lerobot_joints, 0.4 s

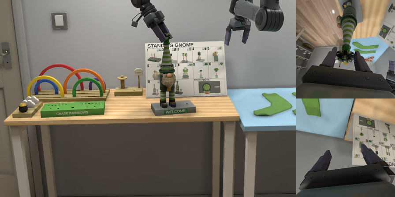R joints -21 -8 4 126 47 -85 -56, 335 -301 273, 31 0 -95, 0 100 0, 94. L joints 68 56 -98 128 -63 6 19, 219 145 345, -42 -39 -82, 67 -74 0, 55. Torso joints 786. Base. Camera -1465 908 614, 89 -35 -29, -38 -93 -3
{"right_j1.pos": -21.1, "right_j2.pos": -8.1, "right_j3.pos": 4.0, "right_j4.pos": 126.3, "right_j5.pos": 47.5, "right_j6.pos": -85.2, "right_j7.pos": -55.8, "right_grip.pos": 100, "left_j1.pos": 67.5, "left_j2.pos": 56.1, "left_j3.pos": -98.2, "left_j4.pos": 127.6, "left_j5.pos": -63.3, "left_j6.pos": 6.3, "left_j7.pos": 19.2, "left_grip.pos": 58, "t1.pos": 785.8, "forward.pos": 0.0, "left.pos": 0.0, "turn_left.pos": 0.0}

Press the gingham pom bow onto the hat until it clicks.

{"right_j1.pos": -21.1, "right_j2.pos": -8.3, "right_j3.pos": 4.1, "right_j4.pos": 126.2, "right_j5.pos": 47.4, "right_j6.pos": -85.1, "right_j7.pos": -55.9, "right_grip.pos": 100, "left_j1.pos": 67.9, "left_j2.pos": 55.8, "left_j3.pos": -98.0, "left_j4.pos": 127.9, "left_j5.pos": -63.9, "left_j6.pos": 6.5, "left_j7.pos": 20.1, "left_grip.pos": 48, "t1.pos": 786.4, "forward.pos": 0.0, "left.pos": -0.1, "turn_left.pos": 0.0}
